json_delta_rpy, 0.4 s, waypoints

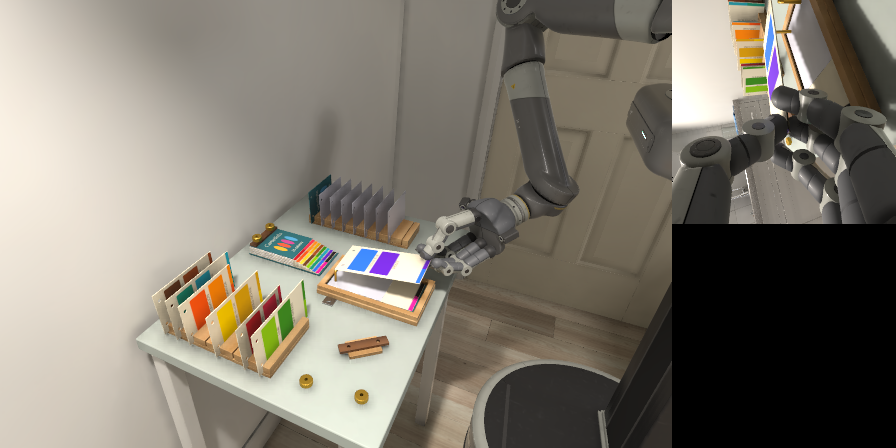R 455 161 94, 70 63 -34, -31 -16 -94, 0, tips 0 -8 174, 30 -2 173, 0 11 178, -30 -3 173. Base. Camera 369 869 599, 32 -79 -53, -93 -37 -1

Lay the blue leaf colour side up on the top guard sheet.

{"arm": {"position": {"x": -2.9, "y": 0.6, "z": -2.8}, "rotation": {"roll": 0.5, "pitch": 0.5, "yaw": -0.4}, "thumb": {"thumb_x": 0.0, "thumb_y": 14.3, "thumb_z": -7.3}, "index": {"index_x": 0.0, "index_y": -0.3, "index_z": -0.2}, "middle": {"middle_x": 0.0, "middle_y": -19.9, "middle_z": -8.9}, "ring": {"ring_x": 0.0, "ring_y": -0.5, "ring_z": -0.4}}}
